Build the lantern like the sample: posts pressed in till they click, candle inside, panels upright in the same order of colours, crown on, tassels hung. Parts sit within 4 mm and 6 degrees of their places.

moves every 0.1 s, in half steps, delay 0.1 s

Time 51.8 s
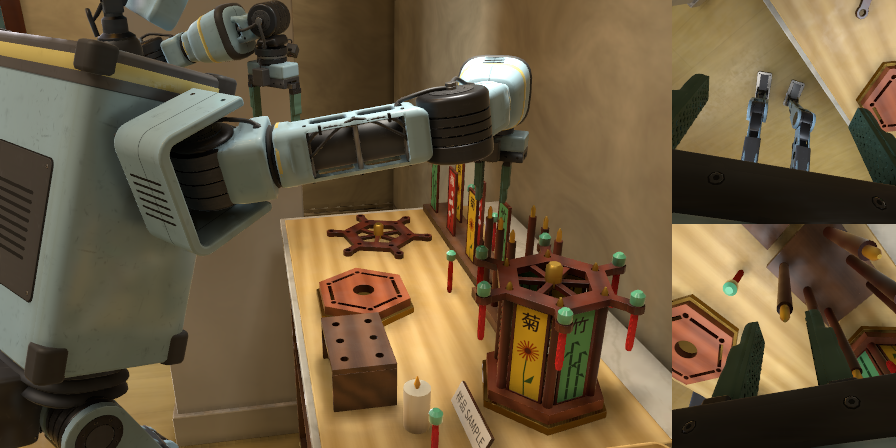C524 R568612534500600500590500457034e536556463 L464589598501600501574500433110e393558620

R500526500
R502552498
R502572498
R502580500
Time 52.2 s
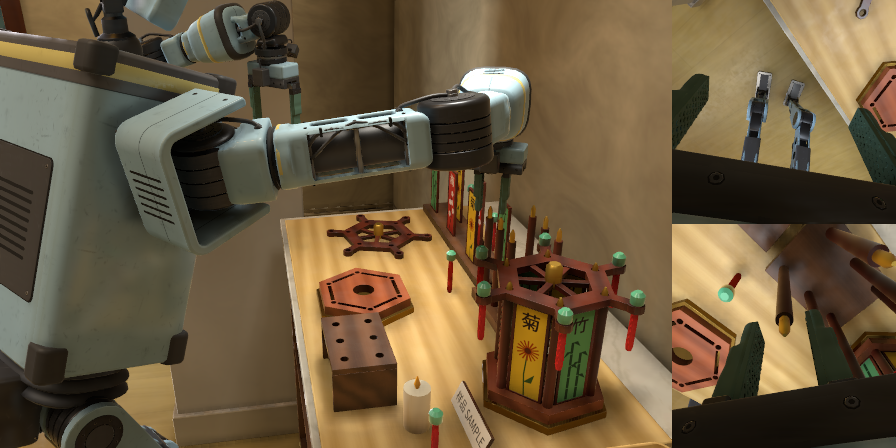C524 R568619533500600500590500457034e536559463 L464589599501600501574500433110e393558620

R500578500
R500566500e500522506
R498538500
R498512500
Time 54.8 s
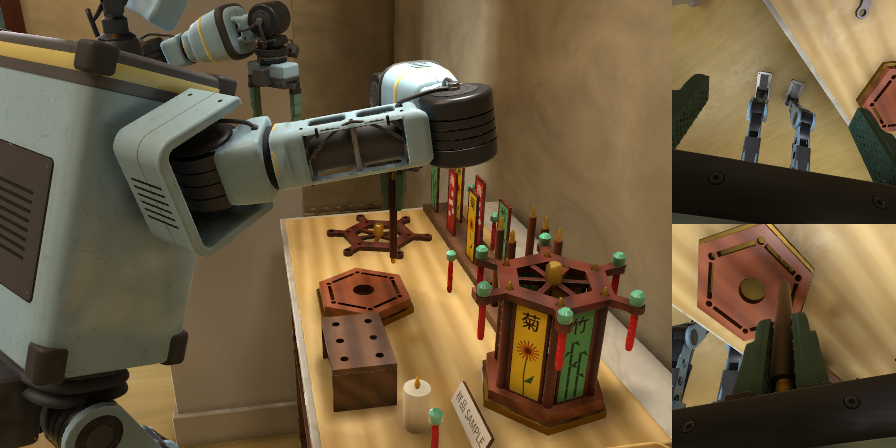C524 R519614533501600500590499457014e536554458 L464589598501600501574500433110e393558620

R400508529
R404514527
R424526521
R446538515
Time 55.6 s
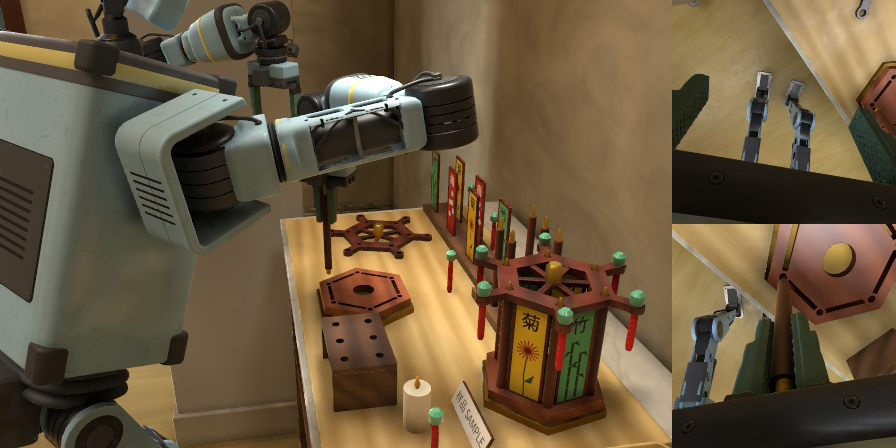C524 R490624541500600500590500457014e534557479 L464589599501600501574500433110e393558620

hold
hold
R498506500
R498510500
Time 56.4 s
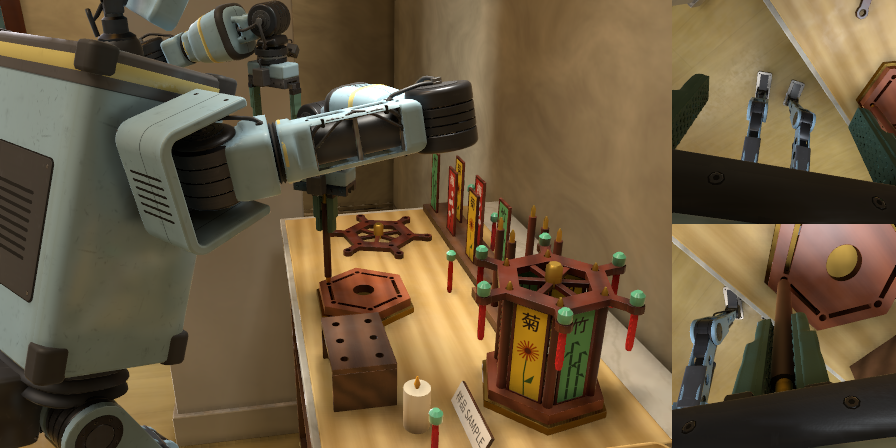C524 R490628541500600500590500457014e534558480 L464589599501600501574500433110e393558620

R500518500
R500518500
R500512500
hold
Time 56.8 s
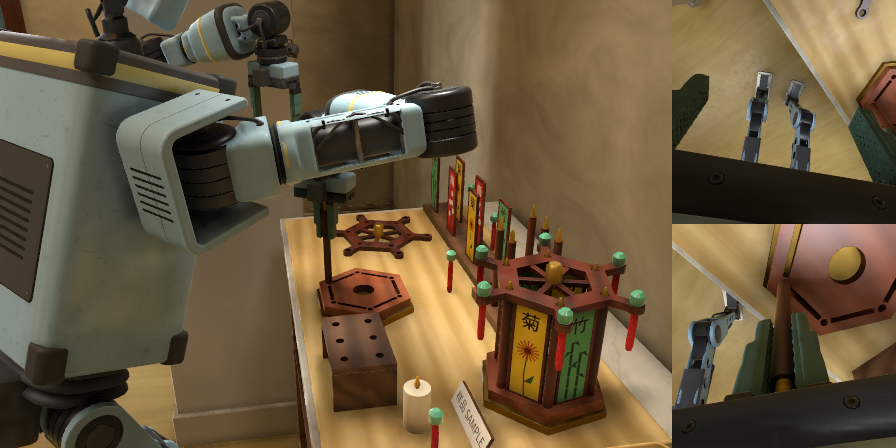C524 R490632541500600500590500457014e534560480 L464589599501600501574500433110e393558620

hold
R500514500
R500522500
R500532500
R500540500
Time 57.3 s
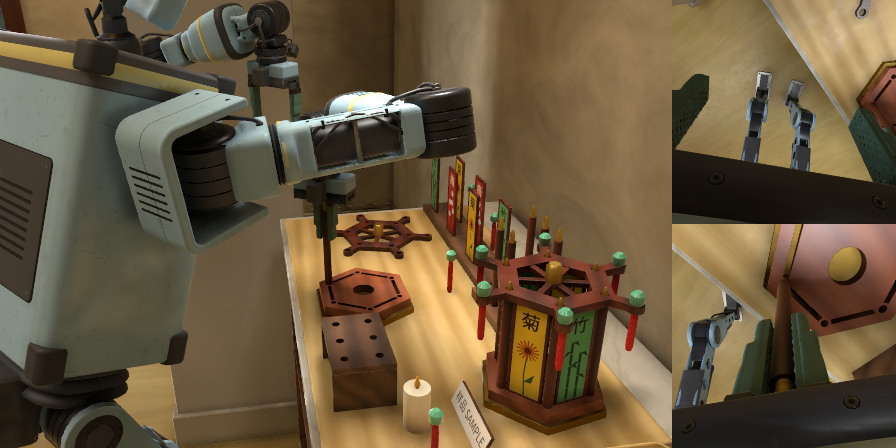C524 R490632541500600500590499457014e534560480 L464589598501600501574500433110e393558620

hold
R498534498
hold
hold
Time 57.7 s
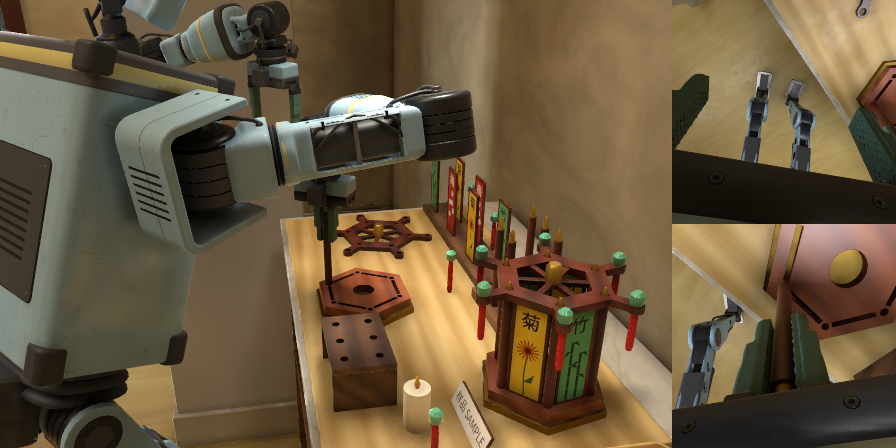C524 R490633541501600501590500457014e534561480 L464589598501600501574500433110e393558620

R498514498
R498498498
R498494498e498490502
hold
hold
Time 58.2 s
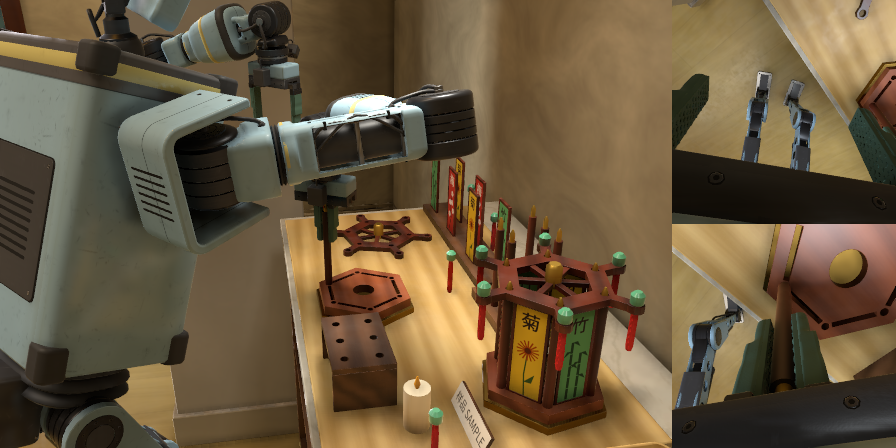C524 R490633541500600501590500457014e534561480 L464589599501600501574500433110e393558620

hold
R498494498498500500520
hold
hold
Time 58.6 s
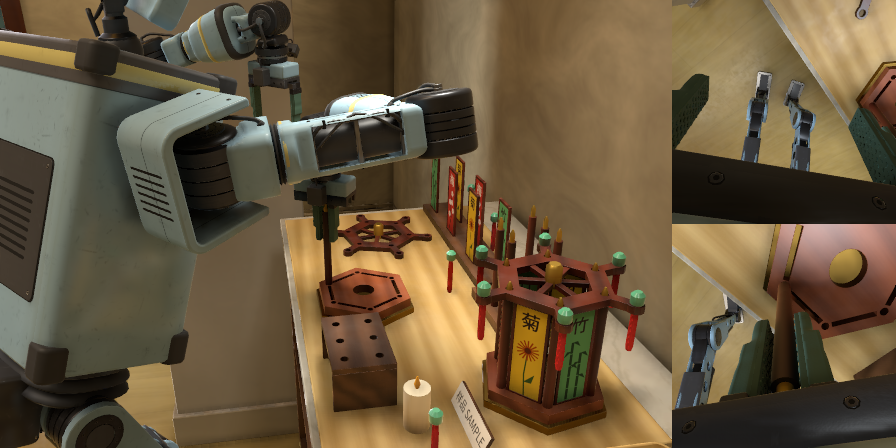C524 R490632541501600501590500457025e534560480 L464589599501600501574500433110e393558620

hold
R500496500
R500466500
R502432500
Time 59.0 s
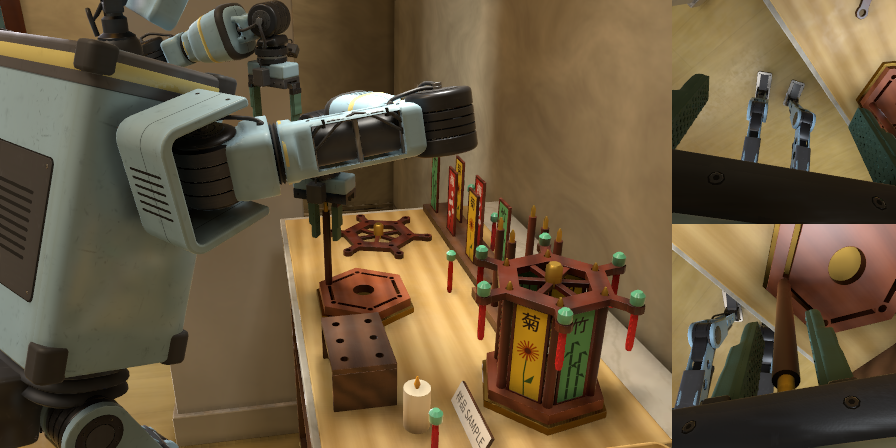C524 R490631541500600500590500457034e534560480 L464589599501600501574500433110e393558620

R508406500
R516398496e496450476
R538410490e498458462
R560432485e503472448
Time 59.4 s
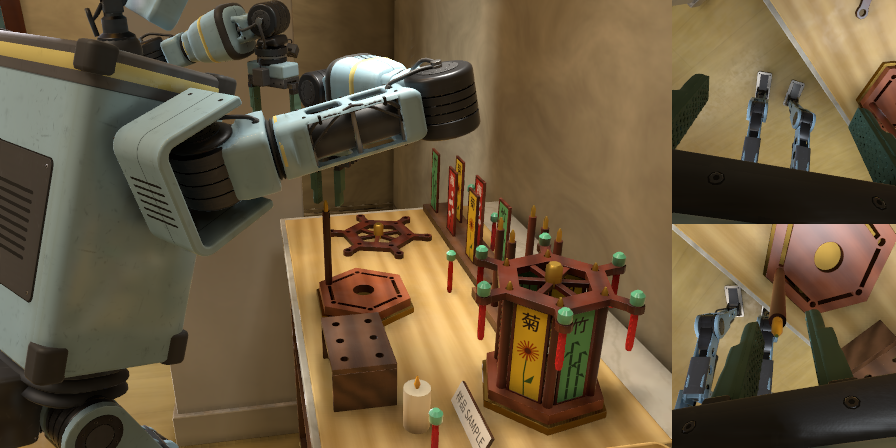C524 R492611540501600500590500457034e533551476 L464589599501600501574500433110e393558620

R584462479
R600488475
R608498473
R610502471
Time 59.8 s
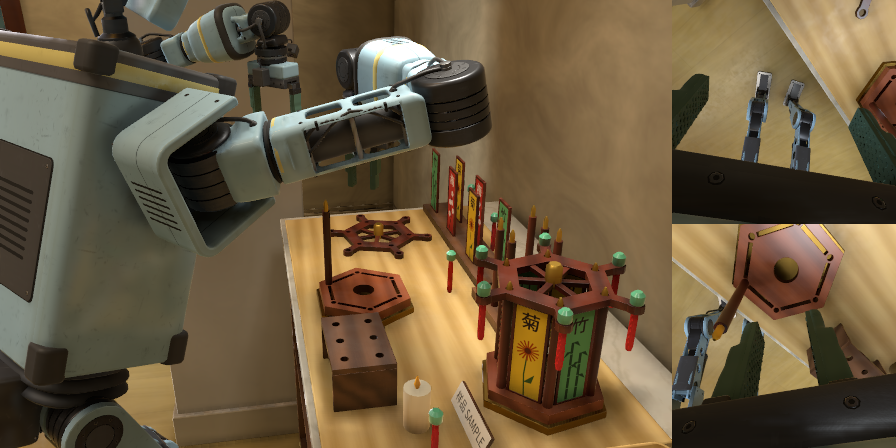C524 R511604535500600500590500457034e535549464 L464589598501600501574500433110e393558620

R610502471
R610502473500500500500e498506460
R610500473e498504470 Le502504500
R610500473e498506476
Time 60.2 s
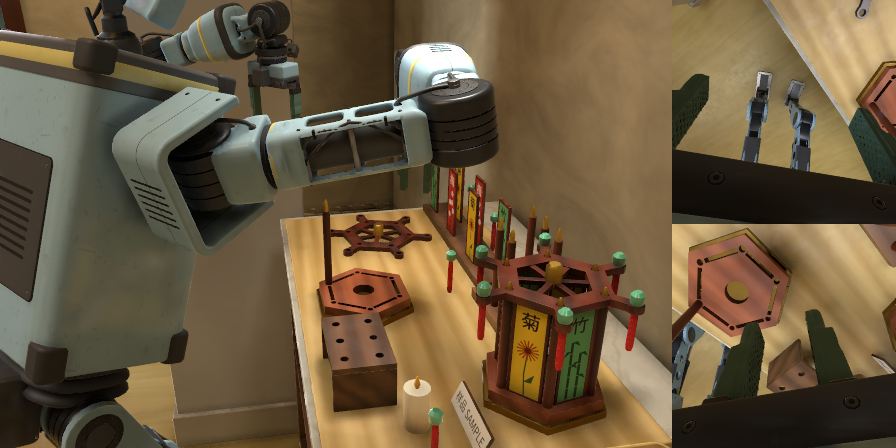C524 R535604529500600501590501457034e535553453 L464588598501600501574500433110e393558620

R608504471
R610498475
R602514473
R594518477
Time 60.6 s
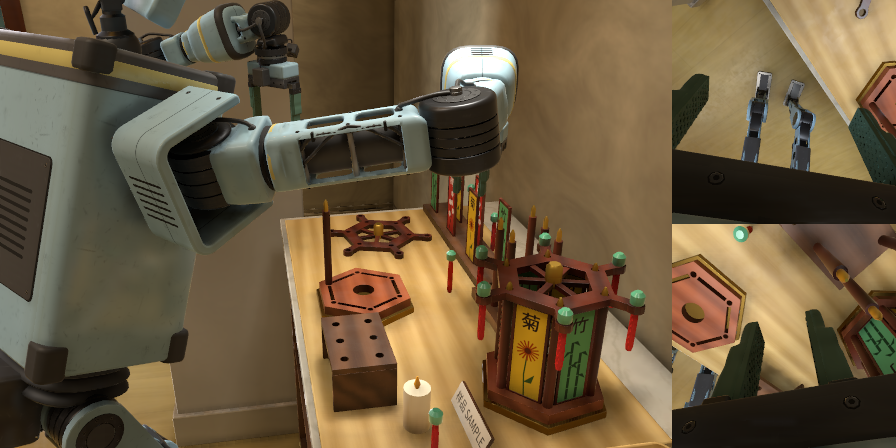C524 R558604523500600501590501457034e535554449 L464589598501600501574500433110e393558620

R564530485
R530540494
R508528500
R502510500
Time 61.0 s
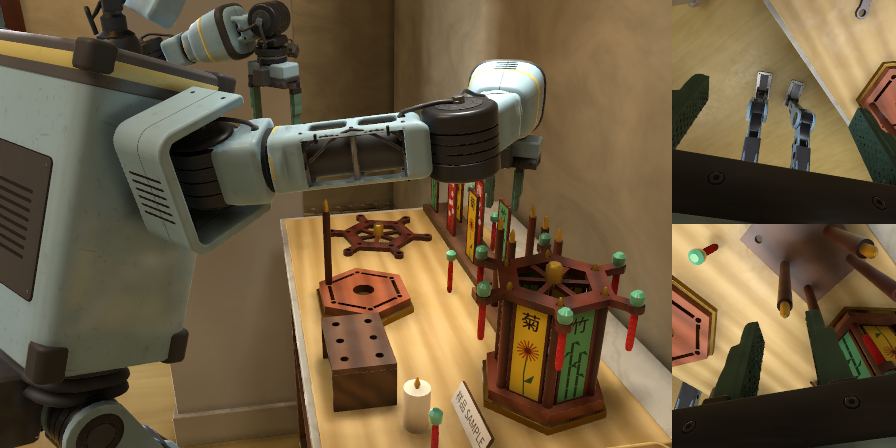C524 R570611520500600500590500457034e535558451 L464589598501600501574500433110e393558620

hold
hold
R498530500
R498560500e502514500
R498578500e502520500
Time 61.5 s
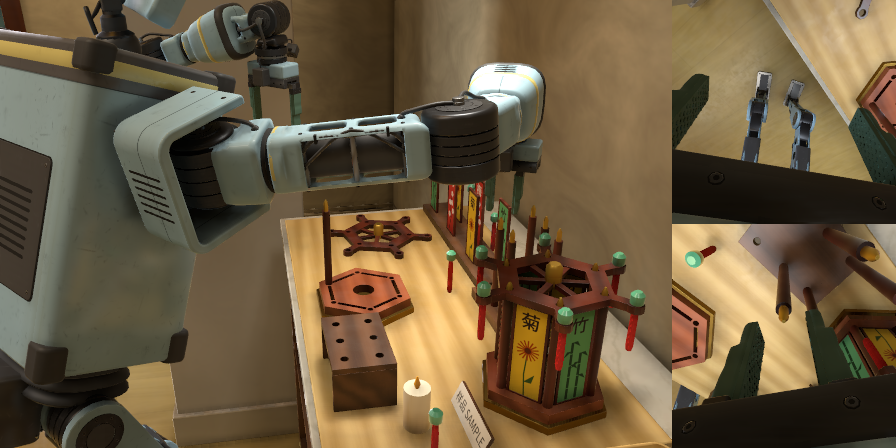C524 R570613520500600500590500457034e536559450 L464589598501600501574500433110e393558620

R500580500e502524502
R500576500
R500564500
R500538500
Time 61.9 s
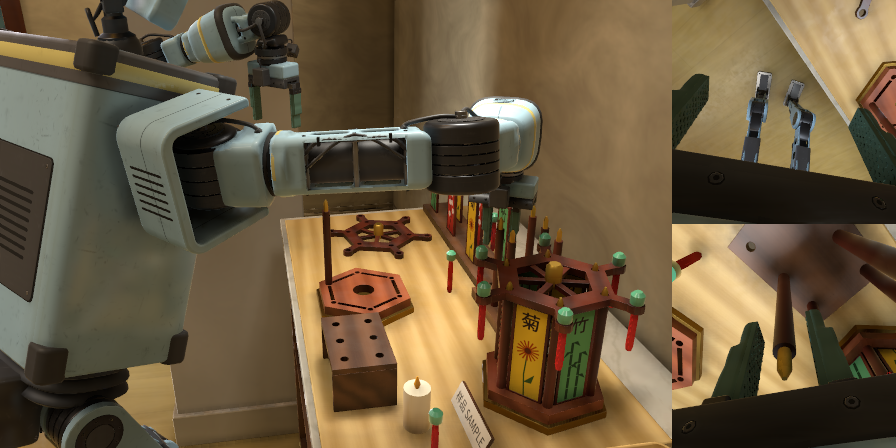C524 R570630520500600500590500457034e536564451 L464589598501600501574500433110e393558620

hold
hold
R498498500500500500466
hold
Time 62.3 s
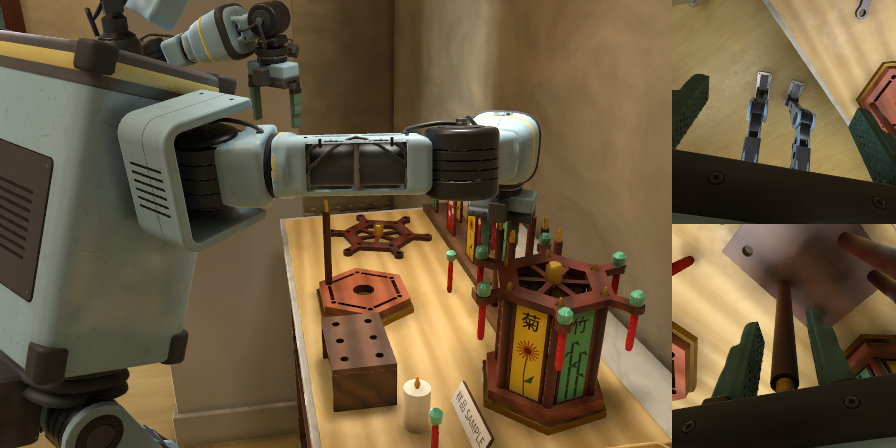C524 R570635520500600500590500457034e536566452 L464589598501600501574500433110e393558620

R500500500
hold
hold
hold
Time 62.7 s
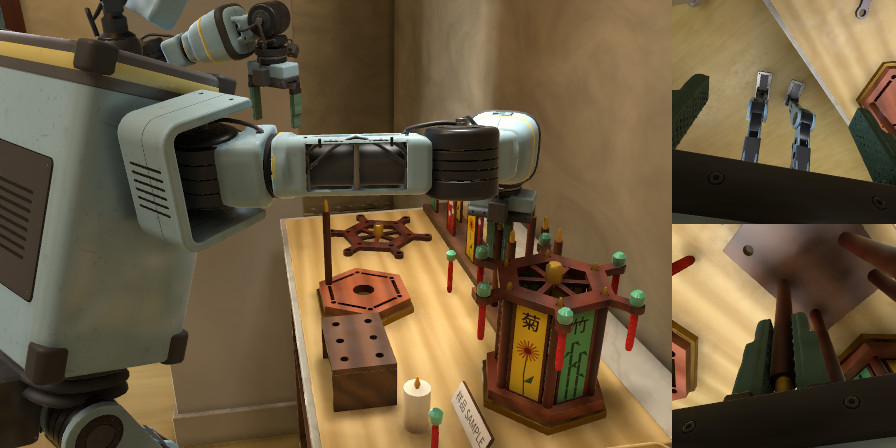C524 R570635520500600500590500457014e536566452 L464589598501600501574500433110e393558620

R500494500
R496466500
R488434502
R458422502
R428428501e494472472
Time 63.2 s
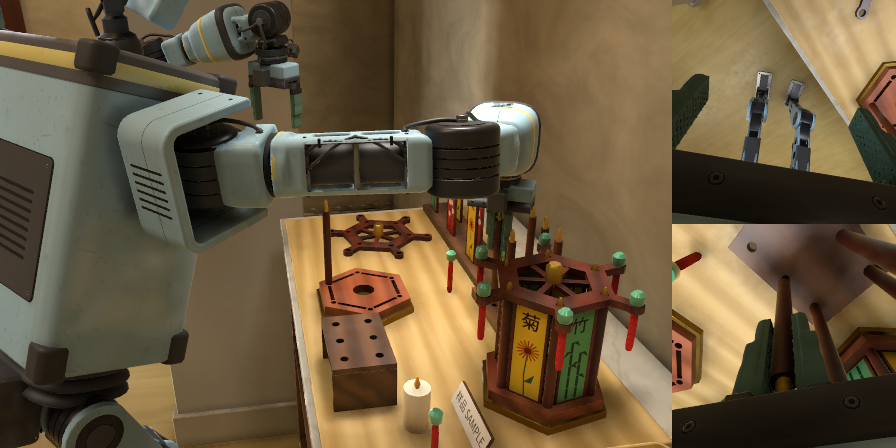C524 R569628520501600501590500457014e536563450 L464589599501600501574500433110e393558620

R406444501e494474474
R394464501e494480478
R388480503e496490484
R386488503
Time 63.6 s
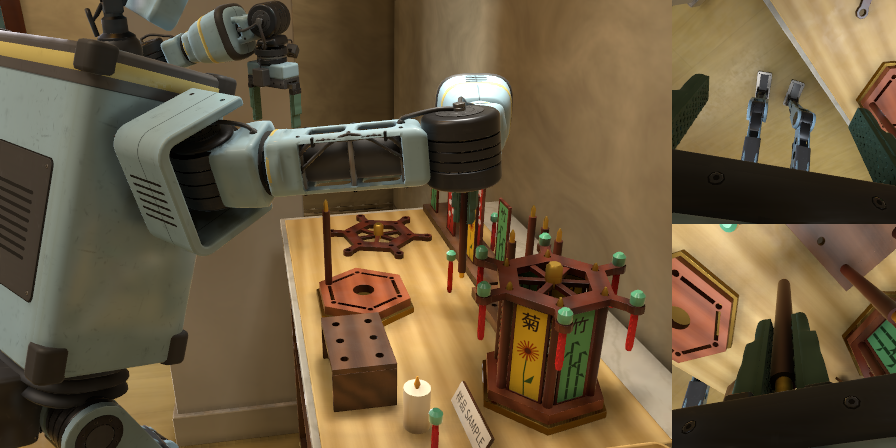C524 R550616520501600500590499457014e535558445 L464589598501600500574500433110e393558620

R384496503
R386498503
R384504503
R384506503e504490530
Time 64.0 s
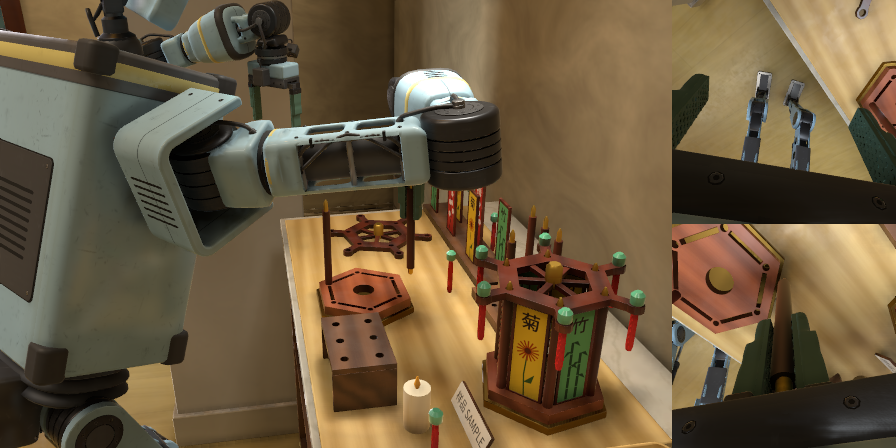C524 R526614521501600500590499457014e535557444 L464589599501600501574500433110e393558620

R386510503e504486542
R392514503
R408524503
R432534501
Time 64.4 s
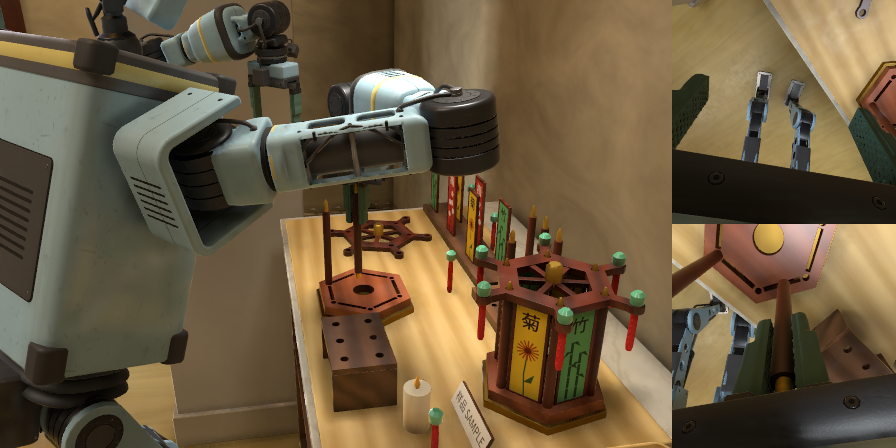C524 R502616522501600500590499457014e535555453 L464589598501600501574500433110e393558620

R464544500
R488546500
R500530500
hold
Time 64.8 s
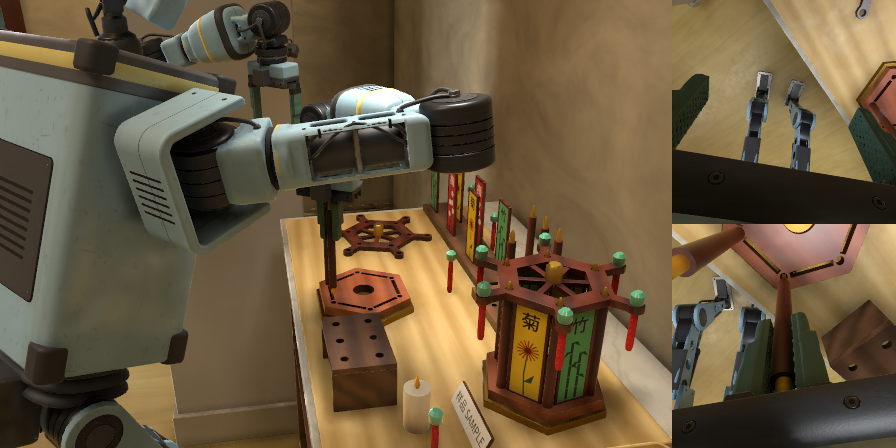C524 R492625522500600500590500457014e536559460 L464589599501600501574500433110e393558620

R500500500
hold
hold
R500502502
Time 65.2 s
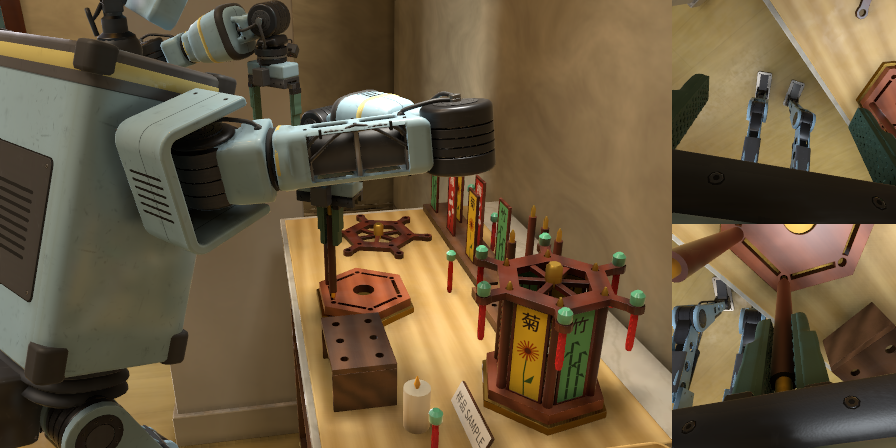C524 R492626522500600500590500457014e536559460 L464589598501600501574500433110e393558620

R500506502
R500510502
R500512500
R500514500
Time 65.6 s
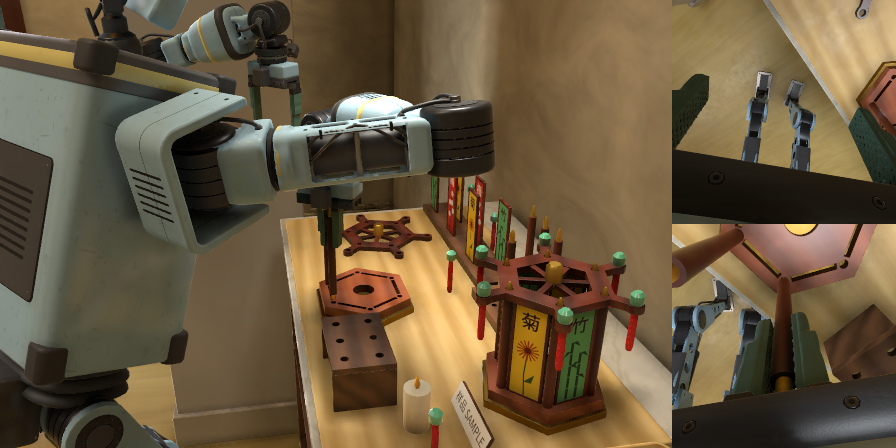C524 R492628522500600500590500457014e536560460 L464589599501600501574500433110e393558620

R500516500
R502518500
R500518500
R500512500
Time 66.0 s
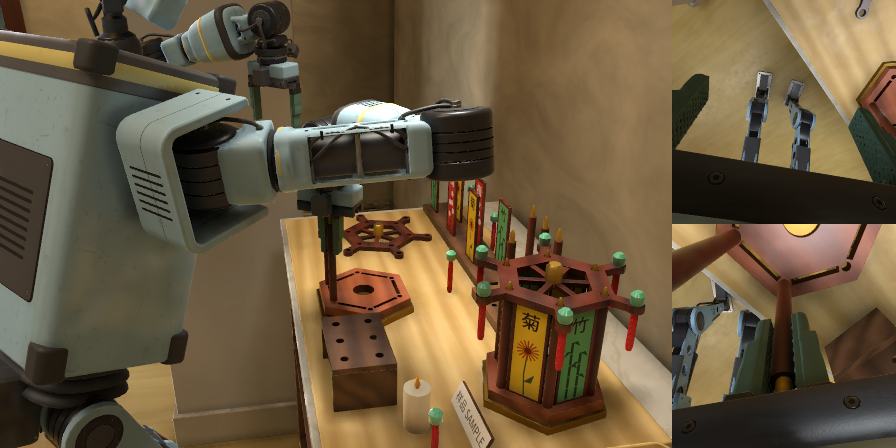C524 R492631522500600500590500457014e536562461 L464589599501600501574500433110e393558620

Re500494502
hold
hold
R500512500
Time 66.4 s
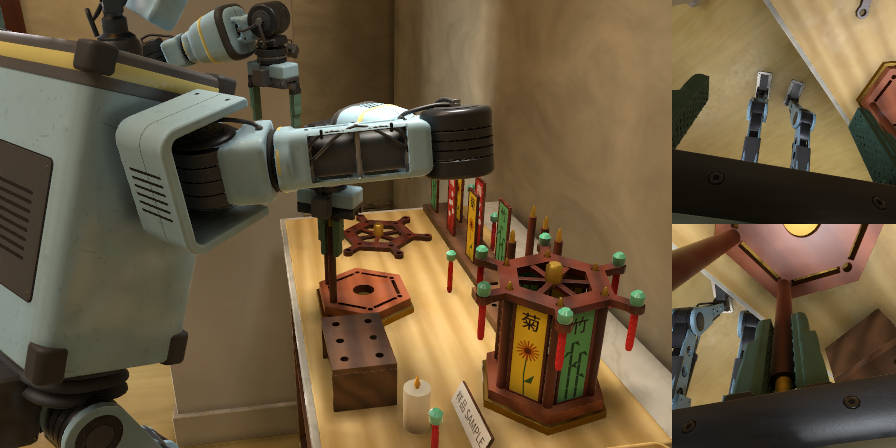C524 R492632522500600500590500457014e536562461 L464589598501600501574500433110e393559620

R500522500
R500530500
R500538502
hold
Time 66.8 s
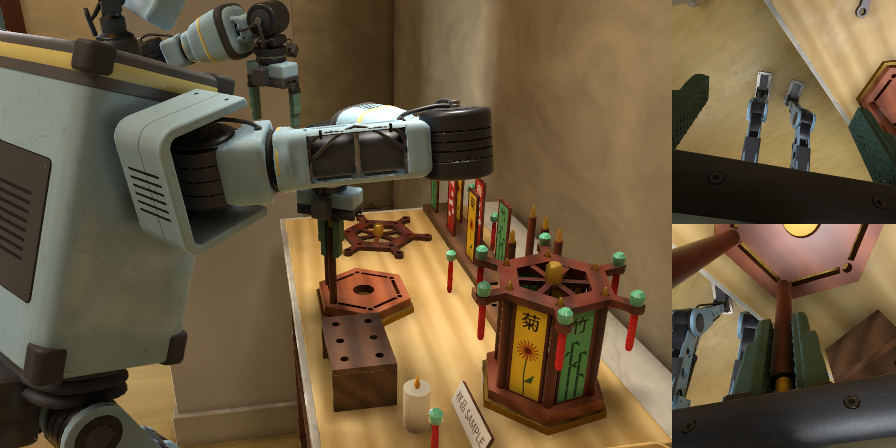C524 R492632522501600501590500457014e536562461 L464589598501600501574500433110e393558620

R500532500
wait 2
R500514500
R500498500
R498494500
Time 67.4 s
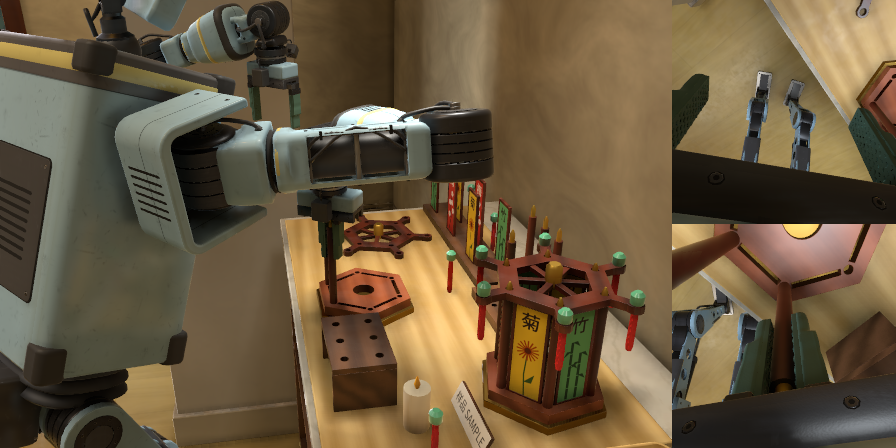C524 R492633522500600501590500457014e536563461 L464589598501600501574500433110e393559620

hold
hold
hold
R498494502498500500520
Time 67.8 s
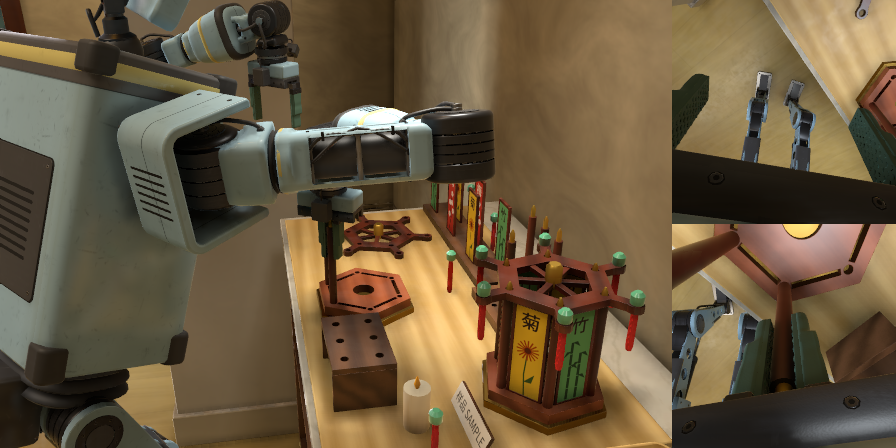C524 R492633522500600501590500457014e537563461 L464589598501600501574500433110e393558620

hold
R500496500
hold
R500496498
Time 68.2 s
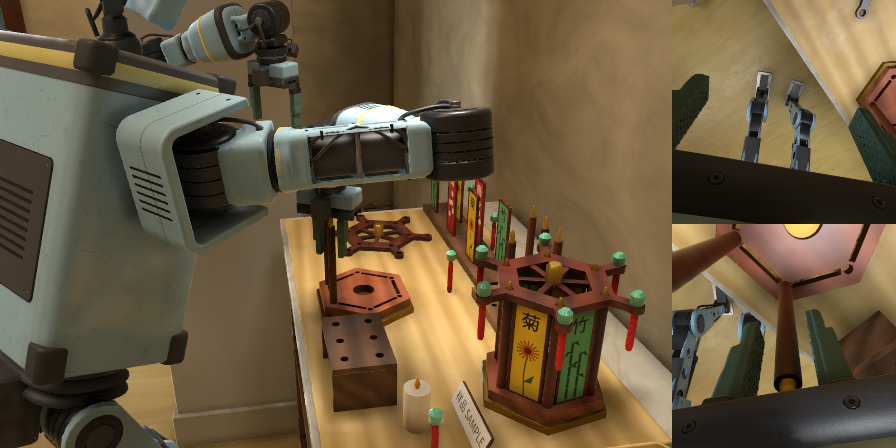C524 R492632523501600501590500457034e536562461 L464589599501600501574500433110e393558620

R500468498
R500434500500498500500
R506408500498492500500e496450484
R514400498498486500500e494450478
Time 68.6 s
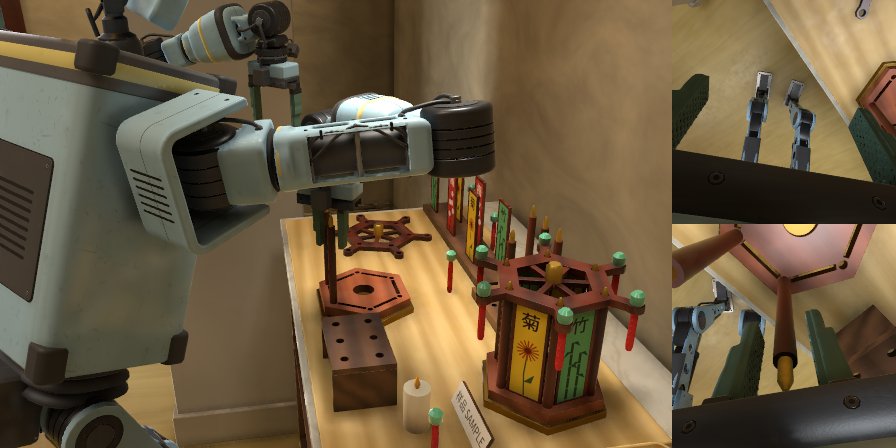C524 R492625522500600501590500457034e536559460 L464589599501600501574500433110e393558620

R534410494500484500500e492466466
R554428489500484502500e493482454
R580458483500484502500e493498442
R598484481500484500500
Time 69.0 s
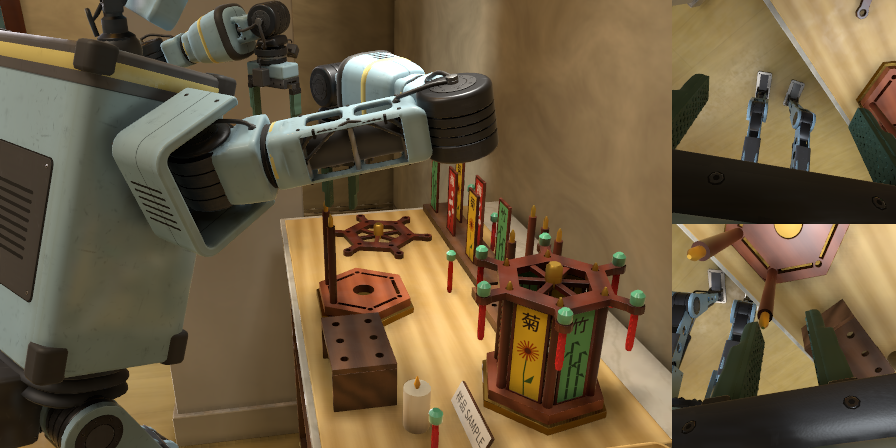C524 R499606521500600500594500467034e535551452 L464589599501600500574500433110e393559620

R606500479498484500500
R608504479498482500500
R608502479500482498500
R608502479500484498500
